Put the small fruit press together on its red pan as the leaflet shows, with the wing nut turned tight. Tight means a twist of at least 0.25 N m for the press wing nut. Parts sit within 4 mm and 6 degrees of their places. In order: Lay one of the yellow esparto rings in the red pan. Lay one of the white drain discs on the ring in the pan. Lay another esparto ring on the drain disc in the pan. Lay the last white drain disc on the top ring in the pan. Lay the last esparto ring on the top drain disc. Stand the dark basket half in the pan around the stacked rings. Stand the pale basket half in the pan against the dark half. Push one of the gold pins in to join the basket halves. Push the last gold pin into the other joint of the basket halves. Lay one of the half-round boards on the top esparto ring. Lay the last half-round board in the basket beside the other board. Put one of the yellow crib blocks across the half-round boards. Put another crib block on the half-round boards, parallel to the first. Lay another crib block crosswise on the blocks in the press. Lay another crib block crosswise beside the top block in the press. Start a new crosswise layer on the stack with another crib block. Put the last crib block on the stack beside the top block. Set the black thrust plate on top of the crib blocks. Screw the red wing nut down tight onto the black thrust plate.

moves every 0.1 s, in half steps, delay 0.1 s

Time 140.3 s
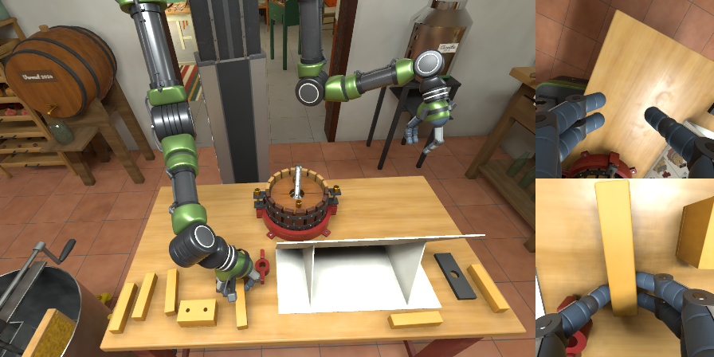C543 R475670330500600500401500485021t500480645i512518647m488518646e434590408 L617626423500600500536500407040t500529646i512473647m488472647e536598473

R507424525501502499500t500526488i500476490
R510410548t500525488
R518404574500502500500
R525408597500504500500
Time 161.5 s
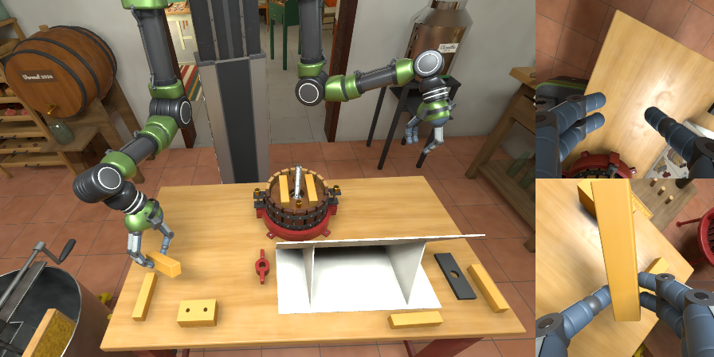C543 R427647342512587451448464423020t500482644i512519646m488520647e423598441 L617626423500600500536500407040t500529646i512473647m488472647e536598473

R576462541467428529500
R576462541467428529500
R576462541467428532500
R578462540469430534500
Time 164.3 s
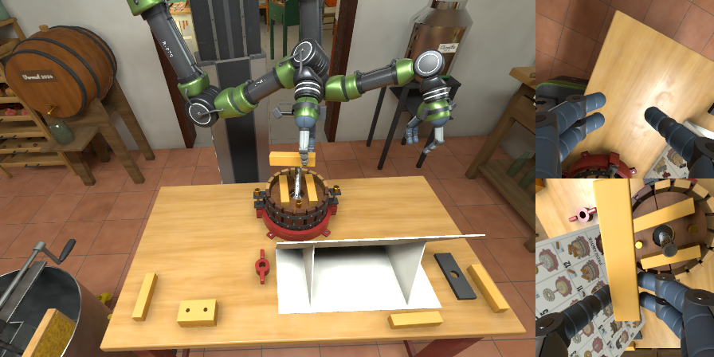C543 R524607387501597477514523596020t500482644i512519646m488520647e450594438 L617626423500600500536500407040t500529646i512473647m488472647e536598473

R516552512499478504500
R513558509497484503500
R509564508500486503500
R509570508499490501500
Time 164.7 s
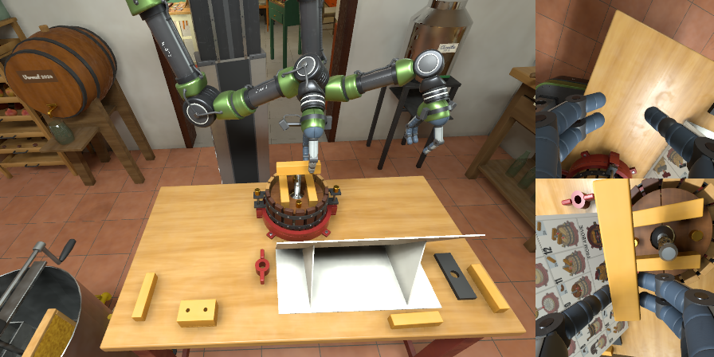C543 R527618389501597476502524597020t500482644i512519646m488520647e447595439 L617626423500600500536500407040t500529646i512473647m488472647e536598473

R506580505499492501500i500477489m500476489
R502588504499494501500
R500576503
R499558501
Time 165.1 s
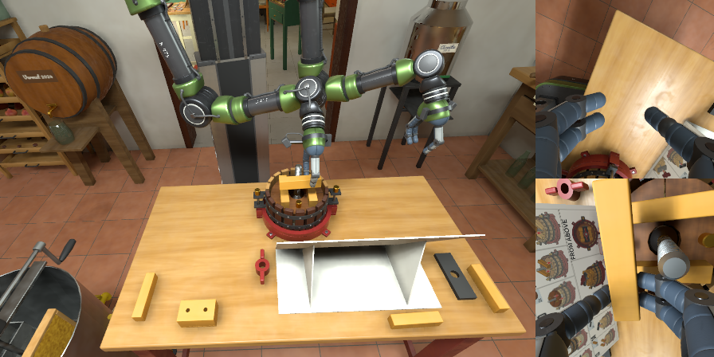C543 R528632389500597476497524597020t500482644i512519646m488519646e444596440 L617626423500600500536500407040t500529646i512473647m488472647e536598473

R499532501
hold
hold
hold
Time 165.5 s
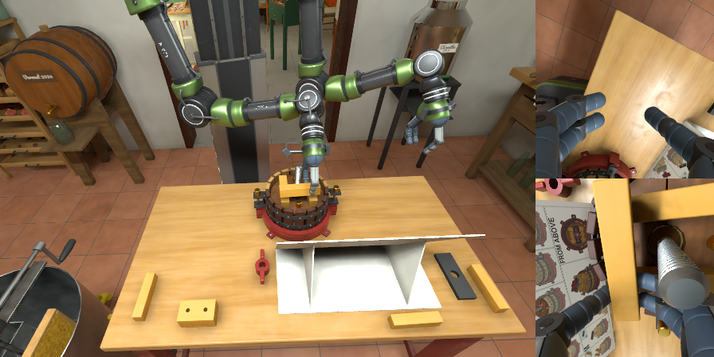C543 R528637389501597476497524597020t500482644i512519646m488519646e444596440 L617626423500600500536500407040t500529646i512473647m488472647e536598473

hold
hold
R496498502
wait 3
R497498500504500501500
R496500499507502501500t500522490
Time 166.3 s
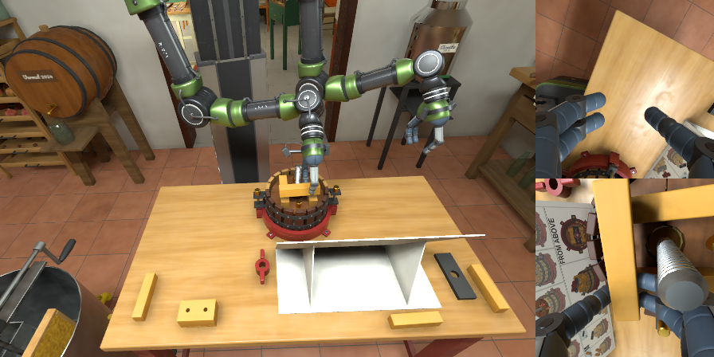C543 R528637389501597476497524597020t500482644i512519646m488519646e444596440 L617626423500600500536500407040t500529646i512473647m488472647e536598473

R497502497510504504500
R497506497513504504500
R499510499510502504500
R497514500
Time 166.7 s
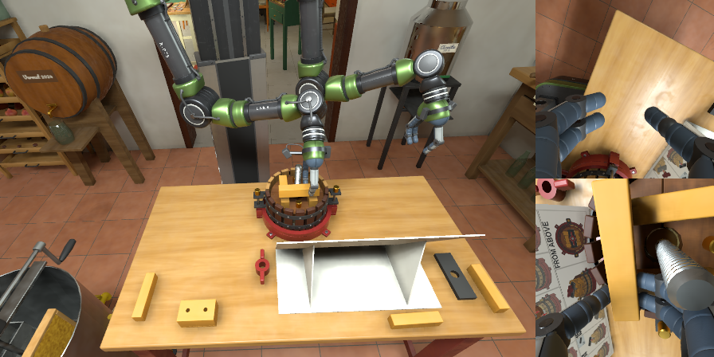C543 R528638389498599483499517599020t500482644i512519646m488519646e446596439 L617626423500600500536500407040t500529646i512473647m488472647e536598473

R496514502
R496510502
R497506500
hold
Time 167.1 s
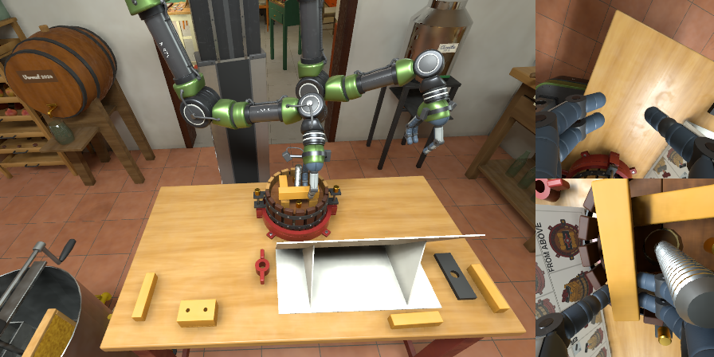C543 R527640389497599484499516599020t500482644i512519646m488519646e446596439 L617626423500600500536500407040t500529646i512473647m488472647e536598473

R499500501
hold
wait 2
Rt500517494i500483493m500482493
Rt500506498i500494498m500494498
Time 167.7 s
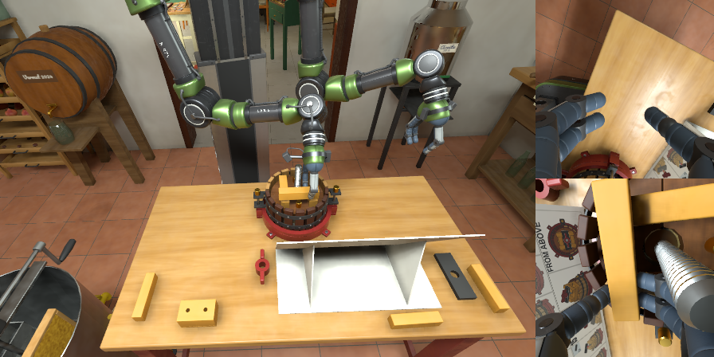C543 R528640389498599484499516599020t500482644i512519646m488519646e446596439 L617626423500600500536500407040t500529646i512473647m488472647e536598473

Rt500499500i500501500m500501500
Rt500498500i500502500m500502500
Rt500498500i500503500m500503500
hold
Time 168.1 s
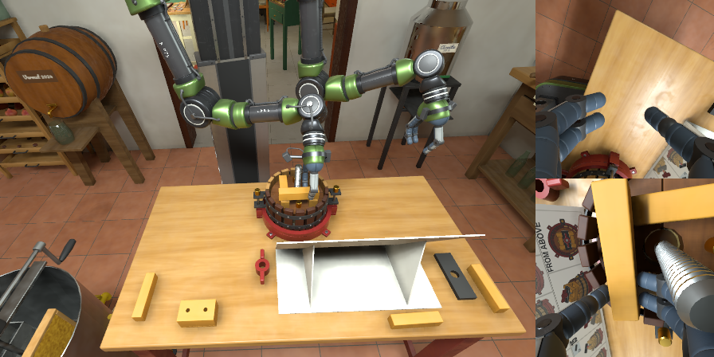C543 R528640389498599484499516599026t500478645i512521646m488521646e446596439 L617626423500600500536500407040t500529646i512473647m488472647e536598473

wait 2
R497498500
R497490500
R497476500t500499500
R499450501t500498500i500501500m500501500
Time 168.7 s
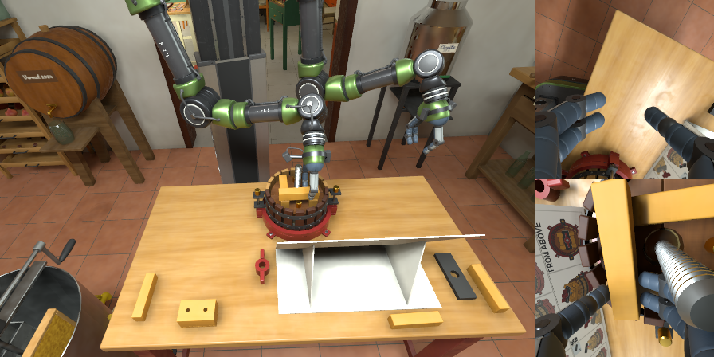C543 R528640389497599484499516599028t500478645i512522646m488523646e446596439 L617626423500600500536500407040t500529646i512473647m488472647e536598473

R499426501t500498500
R496406502t500498500i500501500m500501500
R494398500501502501500
R490404499i500501500
